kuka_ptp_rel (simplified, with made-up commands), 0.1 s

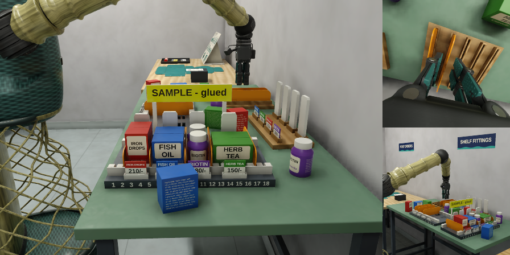R joints 117 20 39 72 -49 -64 50, 923 -181 113, 0 0 -100, 34 94 0, 28. Torso joints 603. Base. Camera 222 -1395 384, 34 88 -33, 93 -36 -1

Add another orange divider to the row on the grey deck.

PTP_REL {A1 -0.30, A2 -0.05, A3 -0.27, A4 0.21, A5 -0.08, A6 0.62, A7 0.11}
